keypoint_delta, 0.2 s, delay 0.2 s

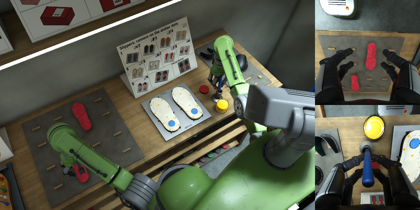R 304 1089 836, 6 99 -10, -86 0 -51, 9, tips 19 -12 146, 18 13 146, -18 6 145, -18 -5 145. L -307 1010 373, 0 100 0, -86 0 -51, 70, tips 19 43 147, 18 -43 147, -18 -43 147, -18 44 147. Base. Camera 1192, 0 84 54, 100 0 0

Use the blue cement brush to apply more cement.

R500461500492499496508499505t500514494i500480491m500483492r500516491 L500500500504500502496500497t500500500i500500500m500500500r500500500 B500500500
